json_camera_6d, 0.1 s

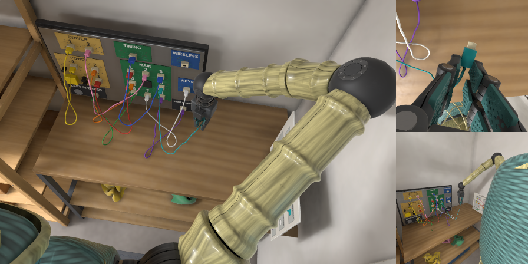R 16 -39 1141, -5 47 88, 87 46 -20, 15. Camera 1954, 8 -52 -85
{"arm": {"position": [0.016, -0.039, 1.141], "rotation": [0.497, -0.753, 0.430, 0.866, 0.459, -0.198], "gripper": 0.015}}

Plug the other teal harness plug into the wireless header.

{"arm": {"position": [-0.014, -0.062, 1.094], "rotation": [0.396, -0.800, 0.450, 0.916, 0.374, -0.142], "gripper": 0.000}}
